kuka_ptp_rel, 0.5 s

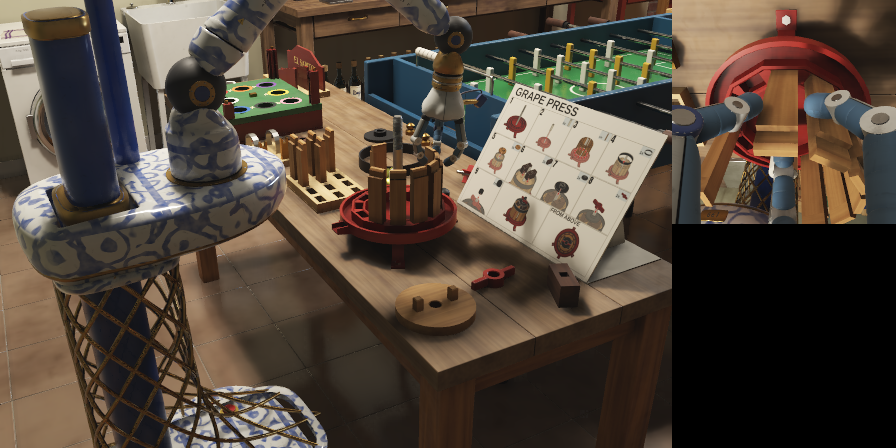R joints 6 39 -16 94 15 55 96, 515 -137 166, -8 7 -99, -57 -82 -1, 39, tips 0 -27 146, 23 13 146, -25 14 147. Torso joints 580. Base. Camera -315 -1265 707, 41 79 -45, 88 -48 -4

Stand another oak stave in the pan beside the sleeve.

PTP_REL {A1 -0.78, A2 -3.00, A3 -0.55, A4 -0.63, A5 -1.23, A6 3.52, A7 0.05}
GRIP(40.1)
SET_middle({middle_x 1.0, middle_y -0.7, middle_z -0.3})
